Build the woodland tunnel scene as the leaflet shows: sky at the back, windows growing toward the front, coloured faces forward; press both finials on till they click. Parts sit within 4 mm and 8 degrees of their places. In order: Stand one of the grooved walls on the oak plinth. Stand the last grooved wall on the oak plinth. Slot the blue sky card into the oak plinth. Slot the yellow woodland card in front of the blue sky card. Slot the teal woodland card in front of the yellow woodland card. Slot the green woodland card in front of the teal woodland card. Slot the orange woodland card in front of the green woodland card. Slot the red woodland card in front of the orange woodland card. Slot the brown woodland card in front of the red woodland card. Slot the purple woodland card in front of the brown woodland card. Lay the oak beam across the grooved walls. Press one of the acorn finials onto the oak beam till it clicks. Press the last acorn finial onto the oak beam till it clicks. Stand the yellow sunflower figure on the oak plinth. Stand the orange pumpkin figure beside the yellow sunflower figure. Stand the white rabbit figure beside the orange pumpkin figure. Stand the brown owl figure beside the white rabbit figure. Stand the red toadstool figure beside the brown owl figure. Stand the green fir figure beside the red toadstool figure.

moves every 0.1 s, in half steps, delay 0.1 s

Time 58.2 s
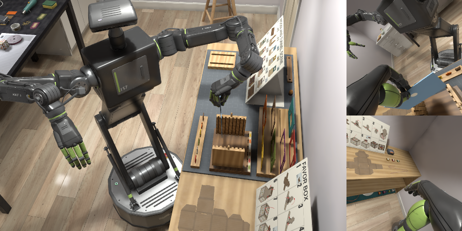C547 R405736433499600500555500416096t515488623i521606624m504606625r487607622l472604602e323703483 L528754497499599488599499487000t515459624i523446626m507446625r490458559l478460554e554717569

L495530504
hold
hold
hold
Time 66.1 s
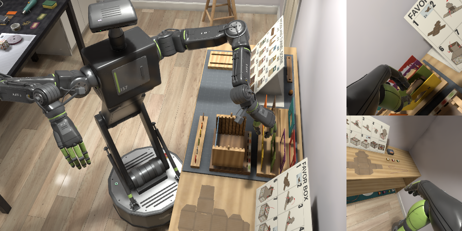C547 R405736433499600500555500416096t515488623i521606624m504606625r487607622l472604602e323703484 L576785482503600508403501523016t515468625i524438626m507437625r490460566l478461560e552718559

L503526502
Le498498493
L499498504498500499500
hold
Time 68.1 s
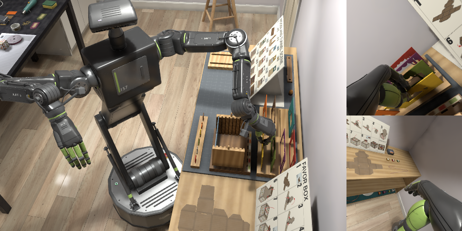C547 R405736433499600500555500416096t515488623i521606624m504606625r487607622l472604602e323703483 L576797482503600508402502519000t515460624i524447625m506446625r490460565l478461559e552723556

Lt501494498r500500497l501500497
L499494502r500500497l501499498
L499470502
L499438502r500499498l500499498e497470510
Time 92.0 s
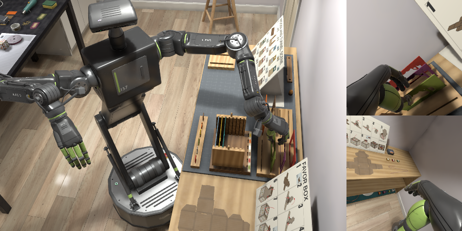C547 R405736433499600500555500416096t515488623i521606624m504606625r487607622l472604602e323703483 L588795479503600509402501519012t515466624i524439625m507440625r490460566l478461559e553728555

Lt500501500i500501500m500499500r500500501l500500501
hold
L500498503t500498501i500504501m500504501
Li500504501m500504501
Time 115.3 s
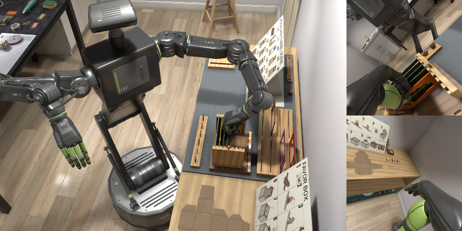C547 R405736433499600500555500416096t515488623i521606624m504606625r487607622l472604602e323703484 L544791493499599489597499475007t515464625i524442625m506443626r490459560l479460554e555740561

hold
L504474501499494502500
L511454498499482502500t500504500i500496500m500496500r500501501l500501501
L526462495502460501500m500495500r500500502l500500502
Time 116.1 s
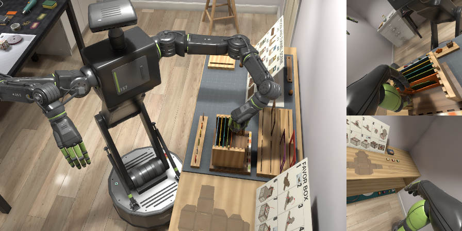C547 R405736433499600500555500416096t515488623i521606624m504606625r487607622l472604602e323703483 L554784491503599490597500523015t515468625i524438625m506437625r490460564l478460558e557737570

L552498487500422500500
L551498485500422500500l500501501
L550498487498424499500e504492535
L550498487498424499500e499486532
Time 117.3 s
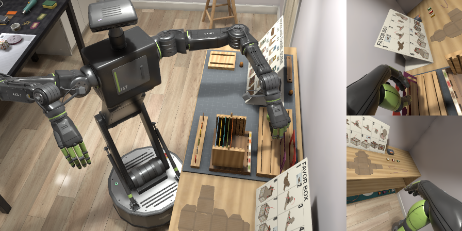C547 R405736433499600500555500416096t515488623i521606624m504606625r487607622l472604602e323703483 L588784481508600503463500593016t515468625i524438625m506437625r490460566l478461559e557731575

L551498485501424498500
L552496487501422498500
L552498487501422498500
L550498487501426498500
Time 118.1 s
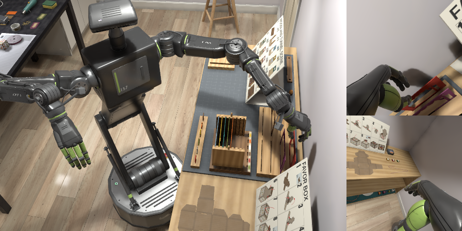C547 R405736433499600500555500416096t515488623i521606624m504606625r487607622l472604602e323703484 L607787476502600508402500521016t515468625i524438625m506437625r490460566l478461559e551732548

hold
hold
L499498502
L499500502
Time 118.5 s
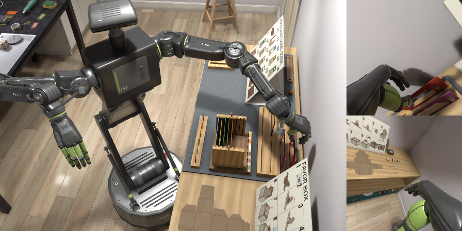C547 R405736433499600500555500416096t515488623i521606624m504606625r487607622l472604602e323704484 L608789476503600509402501520016t515468625i524438625m506437625r490460566l478461559e551732547

L499516502499498502500
L499532502t500498500m500501500
L499538502t500499500i500502500m500502500e495514494
L499532502
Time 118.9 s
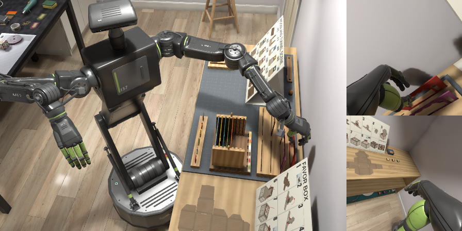C547 R405736433499600500555500416096t515488623i521606624m504606625r487607622l472604602e323703484 L607794476502600509402501519015t515468625i524438625m506438625r490460566l478461559e550735546

L498516503
L498506503
hold
Lt500494500i500505500m500505500
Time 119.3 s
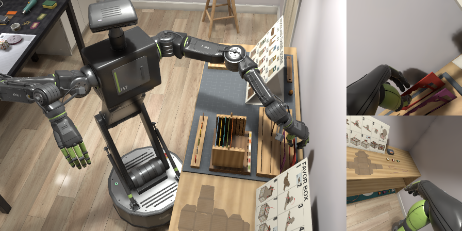C547 R405736433499600500555500416096t515488623i521606624m504606625r487607622l472604602e323703484 L607798476502600509402501519012t515467625i524440625m506440625r490460566l478461559e550736546

hold
Lt500494500i500505500m500505500
Lt500494500i500506500m500505500
Li500505500m500505500
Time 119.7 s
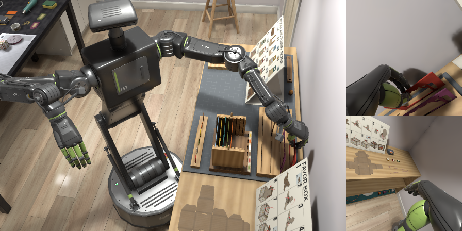C547 R405736433499600500555500416096t515488623i521606624m504606625r487607622l472604602e323703483 L607798476502600509402501519000t515461625i524445626m506445626r490460566l478461559e550736546

Lt500494498i499502499m500502499r500500499
Lt501492497m500502498r500500497l501499498
hold
Lt501494498i499503499r500500497l501500497
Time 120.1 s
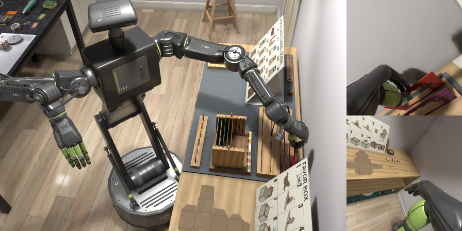C547 R405736433499600500555500416096t515488623i521606624m504606625r487607622l472604602e323703484 L607798476502600509402501519000t515459625i524445626m506445626r490460564l479460557e550736546

L499492502r500500497l500500498
L499470502
L499442502r500499498l500499498
L500412503
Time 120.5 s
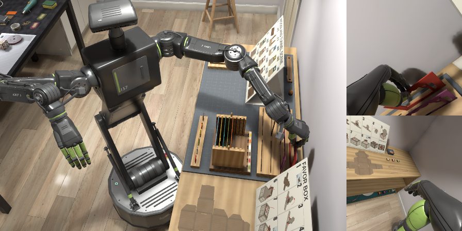C547 R405736433499600500555500416096t515488623i521606624m504606625r487607622l472604602e323703484 L607792476502600509402501519000t515459625i524446626m506446625r490460561l479460555e550733547

L499388502
L495376504500506500500e495442506
L488376506500514500500r500499499l500500499e498440513
L474396511502536501500
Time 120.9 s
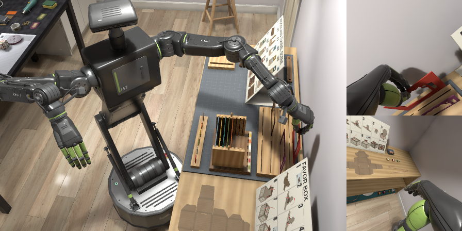C547 R405736433499600500555500416096t515488623i521606624m504606625r487607622l472604602e323703484 L606767476503600508403501524000t515459625i524446626m506446625r490459560l479459554e550722549

L459424515502558501500
L451458519500570500500
L450484517500574500500
L450498517502574501500e515514564
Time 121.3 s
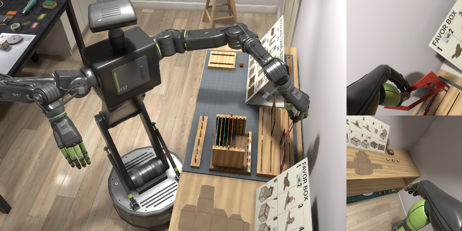C547 R405736433499600500555500416096t515488623i521606624m504606625r487607622l472604602e323703483 L596756479508599507430501571000t515459625i524446626m506446625r490458559l478459553e554719565

L448500516502574501500e510512557
L448498516500574500500e507514550
L447498518500576500500
L447500518500574500500
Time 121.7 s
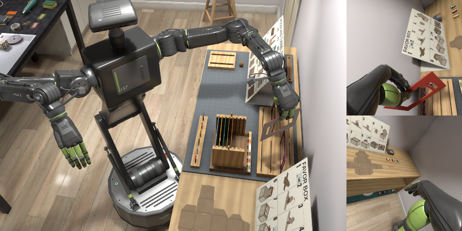C547 R405736433499600500555500416096t515488623i521606624m504606625r487607622l472604602e323703483 L586756482511599503471500596000t515459625i524446626m506446625r490458559l478459553e556722576

L447500518500574500500
L448500516502576501500
L450500517502576501500
L448500516500574500500e502508491
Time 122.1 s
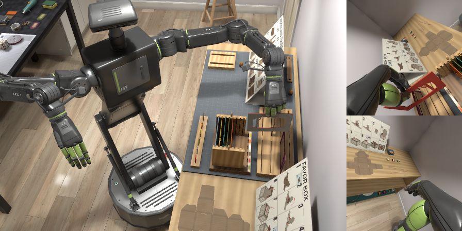C547 R405736433499600500555500416096t515488623i521606624m504606625r487607622l472604602e323703483 L575756485512599498526499597000t515459625i524446626m506446625r490458559l478459553e557726579

L448500516500574500500e500504487
L448500516500574500500e499504477
L447500518500574500500e499506474
L447500518500574500500e499506467
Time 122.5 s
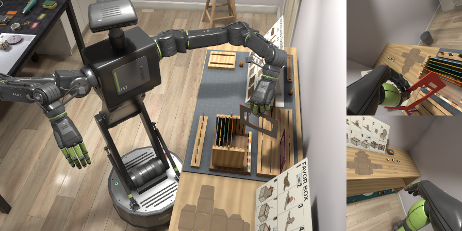C547 R405736433499600500555500416096t515488623i521606624m504606625r487607622l472604602e323703483 L563756489510599490577499563000t515459625i524446626m506446625r490458559l478459553e557727575

L448500516500576500500e498502459
L451500516500576500500e495500459
L448500516500574500500e495500456
L450500517500570500500e494500461
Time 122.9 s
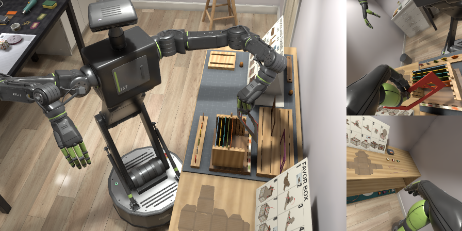C547 R405736433499600500555500416096t515488623i521606624m504606625r487607622l472604602e323703483 L552757492503599486599499513000t515459625i524446626m506446625r490458559l478459553e556727568

L454500515500564497500e494498461
L466508512500548500500e495502474
L480516507500530500500
L492512504500514500500
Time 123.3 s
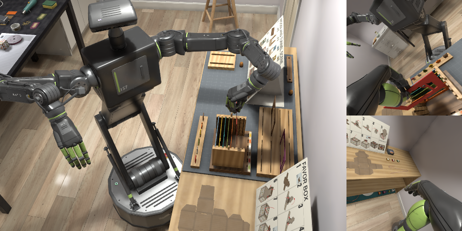C547 R405736433499600500555500416096t515488623i521606624m504606625r487607622l472604602e323703483 L546758494500599485599498483000t515459625i524446626m506446625r490458559l478459553e555728563

hold
hold
Lt500495498i500502499
hold
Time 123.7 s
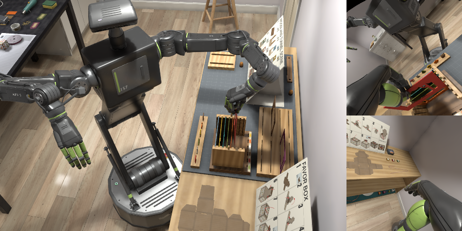C547 R405736433499600500555500416096t515488623i521606624m504606625r487607622l472604602e323703483 L546759494499599485598498481000t515459624i524446626m506446625r490458559l478459553e555728562

hold
L500506503503498500500
L500512503
L499510502503500500500
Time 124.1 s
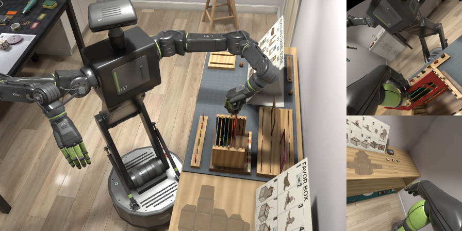C547 R405736433499600500555500416096t515488623i521606624m504606625r487607622l472604602e323703483 L546761494499599486598498482000t515459624i524446625m506446625r490458559l478459553e555729562

hold
L499504502
L500508503
L499510504
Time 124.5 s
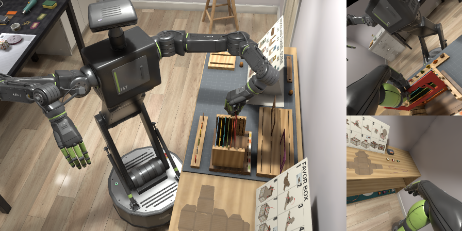C547 R405736433499600500555500416096t515488623i521606624m504606625r487607622l472604602e323703483 L546762494500599487598498482000t515459624i524446625m506446625r490458559l478459553e555729562

L501508506
L501504506
L500502507
L498504506
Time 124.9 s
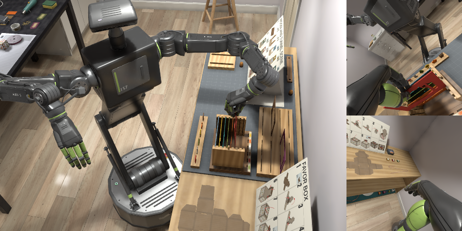C547 R405736433499600500555500416096t515488623i521606624m504606625r487607622l472604602e323703483 L546764494500599487598498482000t515459624i524446625m506446625r490458559l478459553e555730563

L499506504
L499510502
L500510500501500498500
L500506500
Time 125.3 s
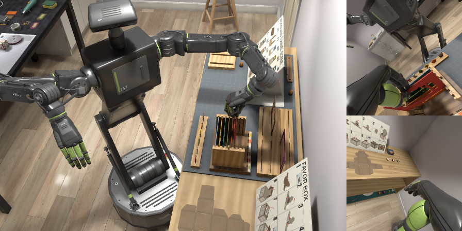C547 R405736433499600500555500416096t515488623i521606624m504606625r487607622l472604602e323703483 L546766494500599487598498482000t515459624i524446625m506446625r490458559l478459553e556731563

hold
hold
hold
L504512498503500500500
L508526493506500499500
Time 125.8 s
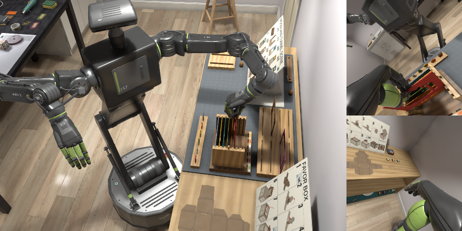C547 R405736433499600500555500416096t515488623i521606624m504606625r487607622l472604602e323703483 L546767494500599488598498482000t515459624i524446625m506446625r490458559l478459553e555731562

L508536493507500500500
L506540495
L504552498503500500500
L502560501502500501500e500522497
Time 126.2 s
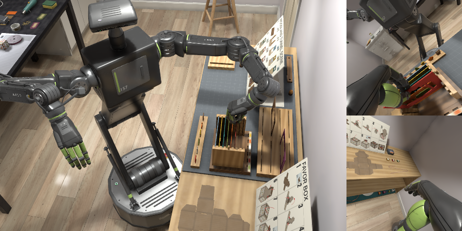C547 R405736433499600500555500416096t515488623i521606624m504606625r487607622l472604602e323703483 L548779492500600493598499481000t515459624i524446625m506446625r490458559l478459553e555735559

L499560504e500520500
L499552504e500522500
L500540503e500516497
L500528503t500496499m500502499
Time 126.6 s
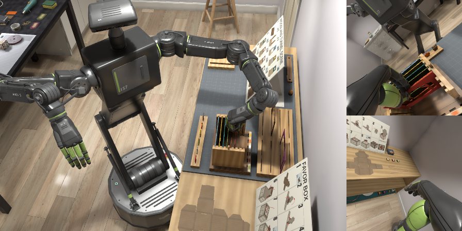C547 R405736433499600500555500416096t515488623i521606624m504606625r487607622l472604602e323703483 L548789492499600493598500482000t515460624i524446625m506446625r490458559l478459553e555739559

L502514501t500499500i500501500m500501500
L503502502t500501500i500499500m500499500
Lt500503500i500497500m500497500
Lt500504500i500496500m500496500
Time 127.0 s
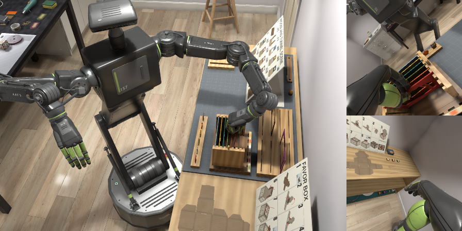C547 R405736433499600500555500416096t515488623i521606624m504606625r487607622l472604602e323703483 L548790492499600492598500482002t515461625i524444626m506444625r490458559l478459553e555740559

L502498501
Li500499500m500499500r500500502l500500502
Lr500502503l501502503
Lr500502504l501502503
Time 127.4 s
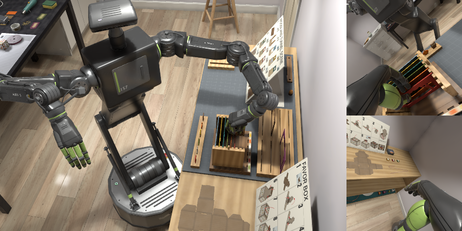C547 R405736433499600500555500416096t515488623i521606624m504606625r487607622l472604602e323703483 L549791492499600492598500482007t515464625i524442626m507442625r490460562l479461556e555740559

L499494502l501501503
L502470504499496502500r500500502l500500502
L505448506499488502500t500505500i499496500m500496500r500500502
L520454517500464500500r500500502l500500502
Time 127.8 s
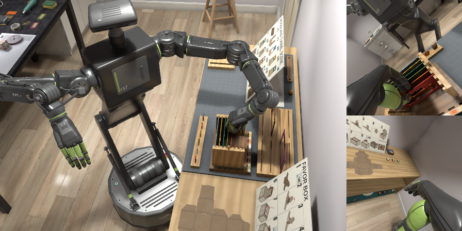C547 R405736433499600500555500416096t515488623i521606624m504606625r487607622l472604602e323703483 L549785493499600492599500486009t515465625i524441626m507441625r490460564l479461558e555738561

L533474527502440501500
L539488534499426502500i500499500e514494585
L541496535499424502500e509494589
L542496534500424500500e502496588
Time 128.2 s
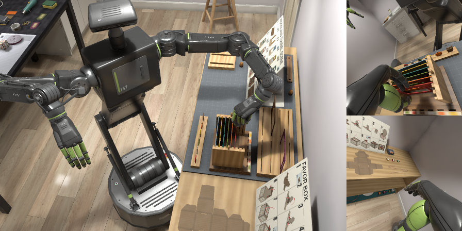C547 R405736433499600500555500416096t515488623i521606624m504606625r487607622l472604602e323703483 L558782500503600493591500541016t515469625i523438626m507438625r490460566l479461560e557737578

L541498533500424500500e497498585
L539498531497424500500e492496584
L539498531497424500500
L541498533500424500500
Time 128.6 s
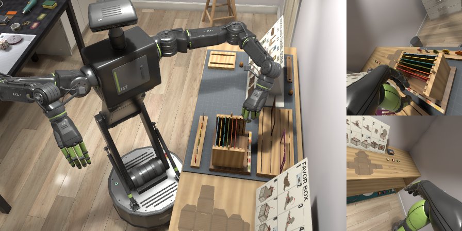C547 R405736433499600500555500416096t515488623i521606624m504606625r487607622l472604602e323703483 L567782506506600495554501584016t515469625i523438626m507438625r490460566l479461560e555736596

L541498533500424500500
L539496531498424499500
L539496531498424499500
L537498530500426500500
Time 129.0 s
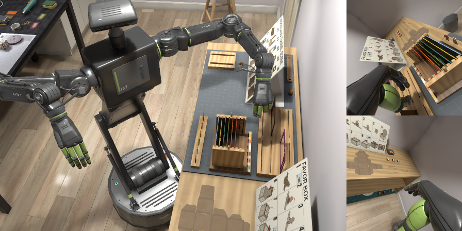C547 R405736433499600500555500416096t515488623i521606624m504606625r487607622l472604602e323703483 L575782512508600498508501600016t515469625i523438626m507438625r490460566l479461560e552736608

L537498530500424500500
L539498529500422500500
L540498530500424500500
L540498530500424500500
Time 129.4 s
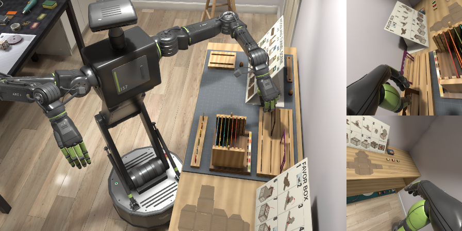C547 R405736433499600500555500416096t515488623i521606624m504606625r487607622l472604602e323703483 L584782518508600503453501588016t515469625i523438626m507438625r490460566l479461560e550736613

L542498531501422498500
L540500530503424500500
L540500530503424500500
L539504529501426498500
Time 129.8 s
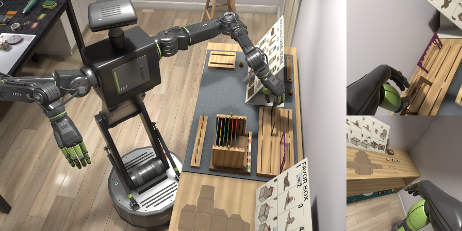C547 R405736433499600500555500416096t515488623i521606624m504606625r487607622l472604602e323703483 L594782526505600507410502543016t515469625i523438626m507438625r490460566l479461560e551736609

Re499500502 L535512526501434498500e512496467
L520532517503458500500
L507542508502484501500
L499532504
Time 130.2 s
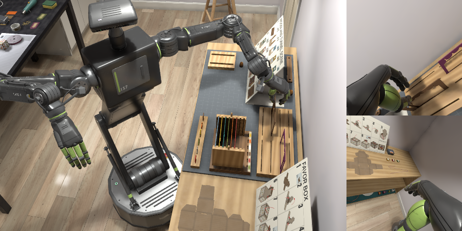C547 R405736433499600500555500416096t515488623i521606624m504606625r487607622l472604602e323703483 L598789529503600509402501519016t515469625i523438626m507438625r490460566l479461560e553737605

L497510500500500500500
L497498500
hold
hold
hold
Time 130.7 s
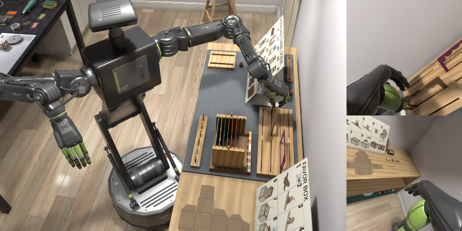C547 R405736433499600500555500416096t515488623i521606624m504606625r487607622l472604602e323703483 L598789529503600509402501519016t515469625i523438626m507438625r490460566l479461560e553737604

L497498500
hold
L497496500
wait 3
L497516500
L497532500t500498500i500501500m500501500
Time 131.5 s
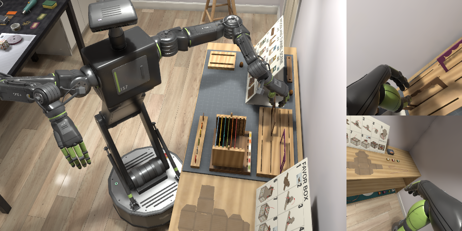C547 R405736433499600500555500416096t515488623i521606624m504606625r487607622l472604602e323703483 L598789528503600508402501519016t515469625i523438626m507438625r490460566l479461560e553737604

L499536502
L499530502i500501500m500501500
L499518502
hold
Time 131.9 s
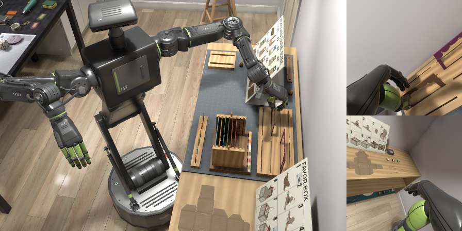C547 R405736433499600500555500416096t515488623i521606624m504606625r487607622l472604602e323703483 L598797528503600509402501519013t515467625i523439626m506439625r490460566l479461560e553738604

hold
Lt500495500i500505500m500505500
hold
Lt500495500i500506500m500506500
Lt500495500i500506500m500506500
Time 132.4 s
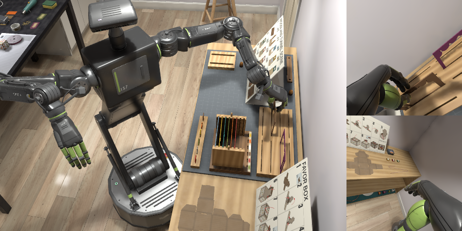C547 R405736433499600500555500416096t515488623i521606624m504606625r487607622l472604602e323703483 L598797528503600509402501519005t515463625i524443626m507443626r490460566l479461560e553738604

Lt500495500i500506500m500506500
Lt500497499i500502499m500502499
Lt501493497i499502498m499502498r500499498l500499498
Lr500500497l501500497
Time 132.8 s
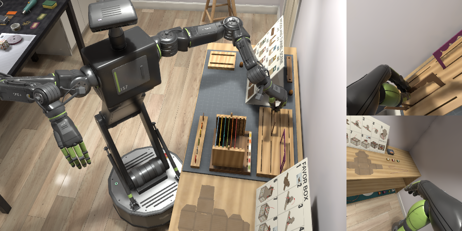C547 R405736433499600500555500416096t515488623i521606624m504606625r487607622l472604602e323703483 L598797528503600509402501519000t515461625i524447626m506447626r490460565l479461559e553738604

Lt501492498i499505499m500504499r500500497l501500497
L497494500r500500497l500500498
L497470500
L497440500m499504498r500499498l500499498
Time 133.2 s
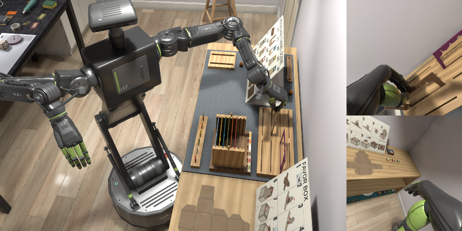C547 R405736433499600500555500416096t515488623i521606624m504606625r487607622l472604602e323703483 L598795528503600509402501519000t515460625i524447626m507447626r490460561l479461556e553738604

L496406499500506500500
L491384496500514500500
L483374490500530500500r499499498l500499499
L475380484500544500500
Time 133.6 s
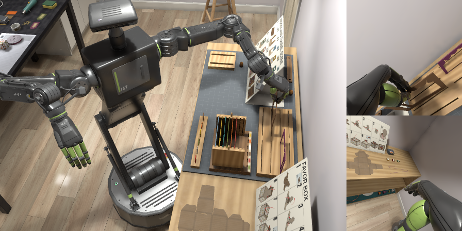C547 R405736433499600500555500416096t515488623i521606624m504606625r487607622l472604602e323703483 L596776528504600508403501526000t515461625i524448626m506447626r490459560l479460554e553735606

L465402477500560500500
L460434473502570501500
L457462473503576500500
L457480473500576500500e494494511
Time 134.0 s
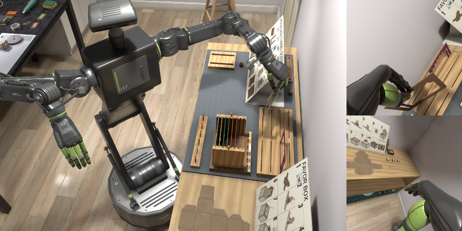C547 R405736433499600500555500416096t515488623i521606624m504606625r487607622l472604602e323703483 L588757522508599507430500571000t515461625i524448626m506447626r490458559l478459554e552733607

L457492471500578500500e495494506
L459496472500576500500
L457498473500576500500
L457498473500576500500
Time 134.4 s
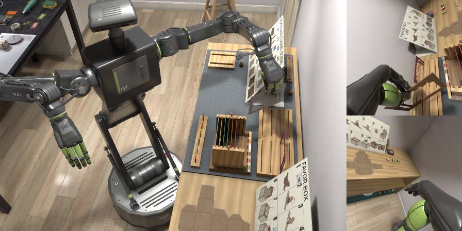C547 R405736433499600500555500416096t515488623i521606624m504606625r487607622l472604602e323703484 L579756515511599503480500598000t515461625i524448626m506447626r490458559l478459554e552732607

L459498472498576499500
L459500472500576497500
L459498472500576497500
L459498472501576498500
